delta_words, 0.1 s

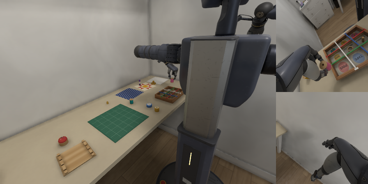R 701 140 896, 0 100 0, 54 0 84, 96, tips 15 -12 123, 21 106 124, 4 106 125, -13 107 122, -28 104 102. L 291 417 1157, 0 100 1, -73 -1 68, 13, tips 15 -27 124, 15 -66 125, 6 -45 63, -10 -42 56, -22 -41 51. Base. Camera 542, -3 42 91, 100 6 0

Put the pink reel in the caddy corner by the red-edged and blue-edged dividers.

R right 0t500500500 L left 11 near 53 cw 16 close 13t501486497i502512497m500500500r500498499l500499499 B500500500
